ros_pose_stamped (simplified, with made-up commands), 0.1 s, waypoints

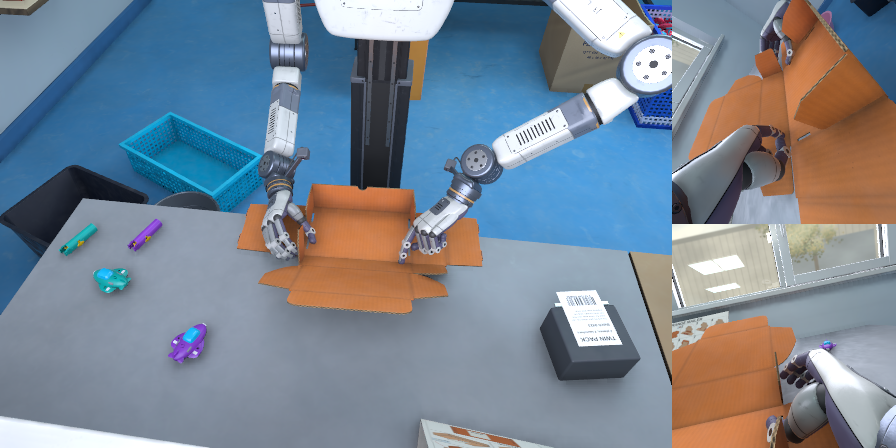R 418 -127 788, 56 66 -50, 83 -39 40, 55, tips 15 11 122, 21 81 125, 4 81 125, -13 81 121, -28 83 109. L 412 154 782, 39 13 -91, -40 91 -4, 0, tips 33 -78 95, 28 -111 121, 5 -40 64, -10 -38 58, -22 -38 55. Base. Camera 1093 57 1608, -67 -11 -74, -14 99 -1
right_pose: {position: {x: 0.4184, y: -0.1267, z: 0.7877}, orientation: {x: -0.677, y: -0.542, z: -0.489, w: 0.096}}
right_gripper: {position: 0.0553}
right_thumb: {thumb_x: 0.0150, thumb_y: 0.0105, thumb_z: 0.1216}
right_index: {index_x: 0.0207, index_y: 0.0809, index_z: 0.1253}
right_middle: {middle_x: 0.0042, middle_y: 0.0808, middle_z: 0.1255}
right_ring: {ring_x: -0.0126, ring_y: 0.0811, ring_z: 0.1215}
right_little: {little_x: -0.0277, little_y: 0.0833, little_z: 0.1094}
left_pose: {position: {x: 0.4115, y: 0.1545, z: 0.7819}, orientation: {x: -0.205, y: 0.956, z: 0.023, w: 0.208}}
left_gripper: {position: 0.0000}
left_thumb: {thumb_x: 0.0329, thumb_y: -0.0784, thumb_z: 0.0947}
left_index: {index_x: 0.0281, index_y: -0.1107, index_z: 0.1212}
left_middle: {middle_x: 0.0055, middle_y: -0.0401, middle_z: 0.0638}
left_ring: {ring_x: -0.0101, ring_y: -0.0380, ring_z: 0.0584}
left_little: {little_x: -0.0217, little_y: -0.0378, little_z: 0.0548}
base: {forward: 0.0000, left: 0.0000, turn_left: 0.000}

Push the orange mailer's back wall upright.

right_pose: {position: {x: 0.4194, y: -0.1282, z: 0.7812}, orientation: {x: -0.680, y: -0.542, z: -0.487, w: 0.087}}
right_gripper: {position: 0.0594}
right_thumb: {thumb_x: 0.0011, thumb_y: 0.0062, thumb_z: 0.1206}
right_index: {index_x: 0.0206, index_y: 0.0811, index_z: 0.1252}
right_middle: {middle_x: 0.0042, middle_y: 0.0804, middle_z: 0.1255}
right_ring: {ring_x: -0.0126, ring_y: 0.0813, ring_z: 0.1215}
right_little: {little_x: -0.0280, little_y: 0.0831, little_z: 0.1090}
left_pose: {position: {x: 0.4196, y: 0.1551, z: 0.7814}, orientation: {x: -0.191, y: 0.959, z: 0.023, w: 0.207}}
left_thumb: {thumb_x: 0.0330, thumb_y: -0.0784, thumb_z: 0.0946}
left_index: {index_x: 0.0279, index_y: -0.1106, index_z: 0.1209}
left_middle: {middle_x: 0.0054, middle_y: -0.0400, middle_z: 0.0647}
left_ring: {ring_x: -0.0102, ring_y: -0.0381, ring_z: 0.0583}
left_little: {little_x: -0.0214, little_y: -0.0379, little_z: 0.0549}
base: {forward: 0.0000, left: -0.0001, turn_left: 0.000}
